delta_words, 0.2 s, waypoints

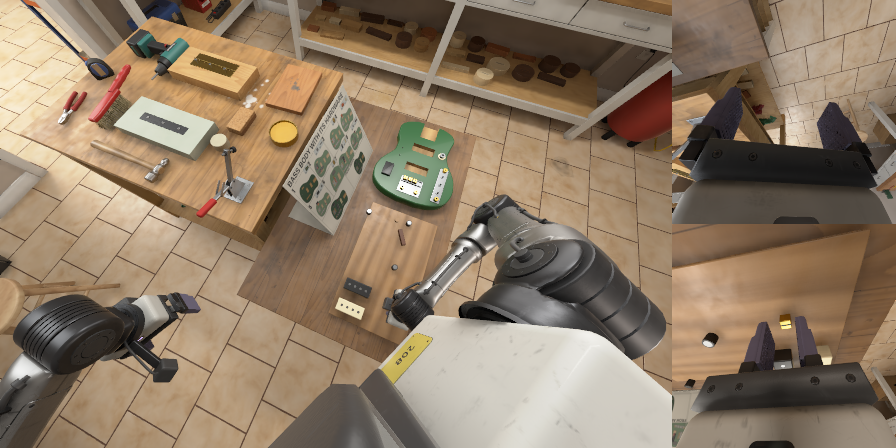R 181 739 -8, 1 100 0, -36 1 -93, 29. L -338 493 -31, 0 100 0, -75 0 -66, 94. Base. Camera 807, 0 94 34, 100 0 0

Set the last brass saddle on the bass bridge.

R away 1 tipaway 0 L right 0 B500500500
